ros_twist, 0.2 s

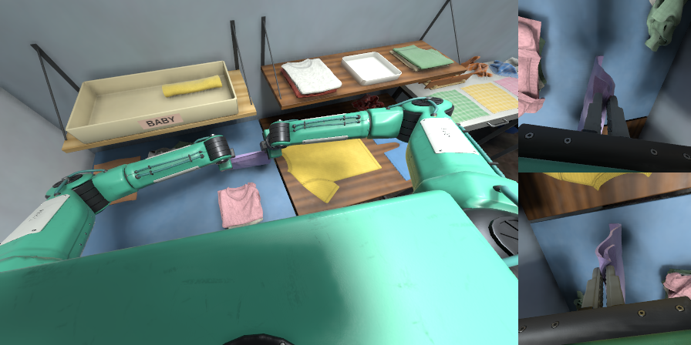R 582 -134 186, 42 9 -90, -90 -7 -43, 6. L 563 50 188, 44 -1 -90, 89 10 44, 8. Base. Camera 121 -13 807, 49 -9 -87, -18 -98 0

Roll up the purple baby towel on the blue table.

right_twist: {linear: {x: -0.010, y: 0.094, z: 0.084}, angular: {x: -0.03, y: 0.01, z: 0.00}}
right_gripper: {position: 0.003}
left_twist: {linear: {x: -0.010, y: 0.095, z: 0.085}, angular: {x: 0.00, y: 0.00, z: 0.00}}
left_gripper: {position: 0.006}
cmd_vel: {linear: {x: 0.000, y: 0.000}, angular: {z: 0.00}}
